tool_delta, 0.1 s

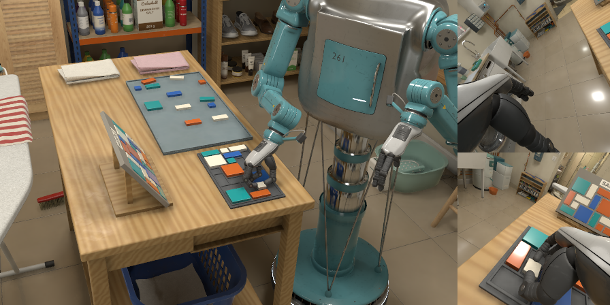R 121 920 1262, 12 95 -28, -93 0 -38, 11, tips 18 28 107, 18 64 108, 7 45 63. L 434 776 1141, 1 100 2, 62 -3 78, 96, tips 15 12 123, 21 -106 124, 4 -106 125. Base. Camera 1782, 2 54 84, 100 -3 0

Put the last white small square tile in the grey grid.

R499500504500500500498t500501500i500500500m500500500 L500500500 B500500500
